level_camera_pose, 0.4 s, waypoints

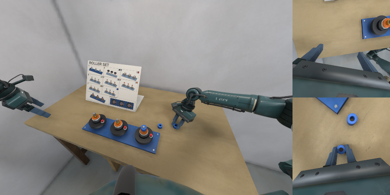R 172 473 347, -30 94 -18, -52 0 85, 26. L -512 343 346, 21 94 27, 78 0 -62, 110. Base. Camera 490, 0 61 79, 100 0 0
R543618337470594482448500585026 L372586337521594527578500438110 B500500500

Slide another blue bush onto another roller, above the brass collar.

R542613337470594482448500585001
